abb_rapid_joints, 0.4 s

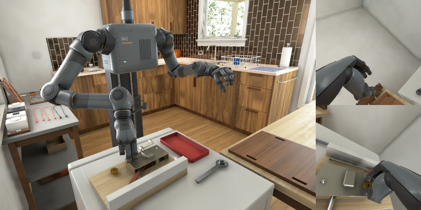R joints 1 46 -34 119 1 -76 73, 495 -256 79, 1 0 -100, 91 -40 1, 16, tips 17 31 122, 25 63 124, 6 64 123, -13 40 62. L joints -25 34 1 136 50 -19 -16, 509 249 253, 70 -30 -65, -60 25 -76, 36, tips 17 -21 124, 26 -73 125, 6 -73 124, -13 -40 67. Torso joints 783. Camera 1046 -506 482, -78 53 -33, 57 82 -4
T_ROB_R: MoveAbsJ [0.7,45.6,-34.4,119.0,1.2,-76.1,72.5], vmax, fine, tool0;
T_ROB_R: g_MoveTo 15.6;
T_ROB_R: Set_thumb [17.5,31.2,122.4];
T_ROB_R: Set_index [24.9,62.6,123.8];
T_ROB_R: Set_middle [5.6,64.1,123.1];
T_ROB_R: Set_ring [-13.2,40.4,62.3];
T_ROB_L: MoveAbsJ [-25.1,34.4,0.5,136.4,50.4,-19.0,-15.6], vmax, fine, tool0;
T_ROB_L: g_MoveTo 35.8;
T_ROB_L: Set_thumb [16.6,-20.7,123.8];
T_ROB_L: Set_index [25.9,-72.8,124.9];
T_ROB_L: Set_middle [5.6,-73.1,124.3];
T_ROB_L: Set_ring [-13.1,-40.3,66.6];
Set_torso [782.7];

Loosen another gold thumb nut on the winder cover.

T_ROB_R: MoveAbsJ [3.6,68.6,-36.0,120.6,36.3,-41.1,29.5], vmax, fine, tool0;
T_ROB_R: g_MoveTo 0.9;
T_ROB_R: Set_thumb [20.5,61.5,109.4];
T_ROB_R: Set_index [23.9,46.5,118.0];
T_ROB_R: Set_middle [5.6,49.4,116.7];
T_ROB_R: Set_ring [-13.2,40.4,58.4];
T_ROB_L: MoveAbsJ [-25.2,34.4,0.5,136.4,50.5,-19.0,-15.6], vmax, fine, tool0;
T_ROB_L: Set_thumb [16.8,-21.3,123.8];
T_ROB_L: Set_index [25.9,-72.6,124.9];
T_ROB_L: Set_middle [5.6,-73.7,124.3];
T_ROB_L: Set_ring [-13.2,-40.2,66.7];
